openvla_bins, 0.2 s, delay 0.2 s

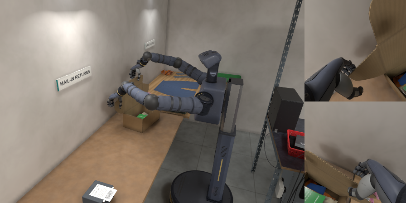R -140 -189 1812, -2 91 41, -87 -21 44, 44, tips 15 18 124, 21 76 125, 4 78 125, -13 77 122, -28 78 109. L -269 32 1648, -3 87 49, 87 26 -41, 50, tips 15 -15 124, 21 -79 126, 4 -80 125, -12 -80 122, -27 -82 109. Base. Camera 1742, 3 -91 -41

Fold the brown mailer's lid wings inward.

127 127 128 128 128 128 91 128 132 128 128 124 128 128 124 128 128 126 128 128 126 128 129 128 128 128 128 128 131 128 128 128 128 128 128 128 128 128 128 128 128 128 128 128 128 128 128
